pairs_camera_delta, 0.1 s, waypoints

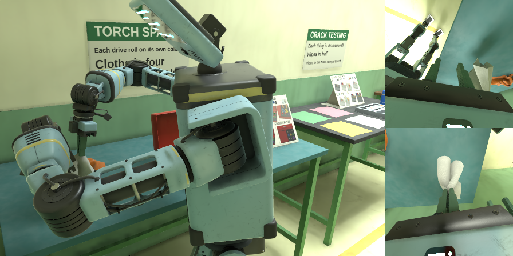R -397 87 1091, -15 96 22, 70 26 -66, 3. L -370 179 933, 19 82 53, -70 -26 66, 40. Base. Camera 665, 4 -95 -32

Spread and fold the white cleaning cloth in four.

R: position x=-70 y=+14 z=-39 rotation rx=+0.5 ry=+3.6 rz=+0.4 grip=+1 | L: position x=+10 y=+21 z=-19 rotation rx=-7.6 ry=+3.9 rz=+9.4 | base forward=+1 left=+1 turn_left=+0.1
